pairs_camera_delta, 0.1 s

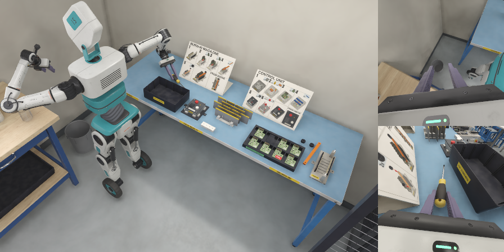R -119 -399 2336, 43 90 8, -81 42 -41, 32. L -931 -371 1883, -2 12 99, 100 4 2, 48. Base. Camera 1505, 4 -67 -74

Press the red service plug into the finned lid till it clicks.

R: position x=+0 y=+8 z=+7 rotation rx=+0.0 ry=-0.1 rz=+0.0 grip=-32 | L: position x=+0 y=+0 z=+0
